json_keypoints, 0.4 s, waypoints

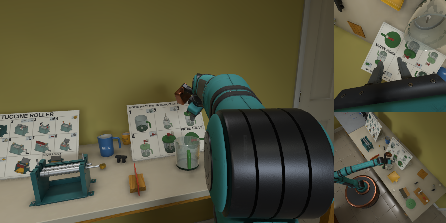R 547 -307 234, 64 -31 -70, -16 84 -52, 38. Base. Camera -181 274 472, 84 -49 -23, -51 -86 -3
{"arm": {"points": [470.7, -268.9, 318.0, 552.0, -331.1, 248.9, 542.7, -282.1, 218.6]}, "base": [0.0, 0.0, 0.000]}

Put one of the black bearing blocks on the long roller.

{"arm": {"points": [470.3, -416.7, 309.8, 534.3, -502.2, 247.8, 542.7, -453.5, 216.8]}}
